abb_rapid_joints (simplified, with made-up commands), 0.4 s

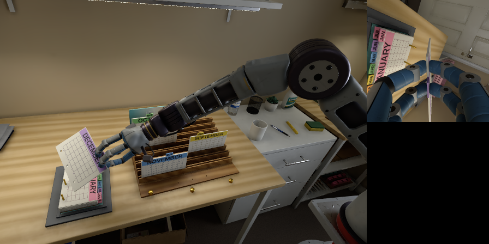R joints 29 48 84 98 38 -143, 1074 -256 978, 86 22 -47, 35 42 84, 0, tips 19 -5 145, 18 7 146, -18 7 145, -18 -6 145. Torso joints 387. Base. Camera 950 209 1458, -19 -79 -58, -98 16 10
MoveAbsJ [28.8,48.4,83.8,98.1,37.8,-142.8], v10, fine, tool0;
g_MoveTo 0.0;
Set_thumb [18.8,-5.5,145.5];
Set_index [18.4,6.5,145.7];
Set_middle [-18.4,6.6,145.1];
Set_ring [-18.4,-5.5,145.3];
Set_torso [387.2];
Set_base [0.0,0.0,0.0];

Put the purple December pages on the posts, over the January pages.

MoveAbsJ [24.6,57.0,85.5,135.9,41.5,-156.7], v400, fine, tool0;
Set_thumb [18.7,23.6,125.7];
Set_index [18.4,-33.7,115.6];
Set_middle [-18.4,-32.0,116.0];
Set_ring [-18.4,32.6,116.3];
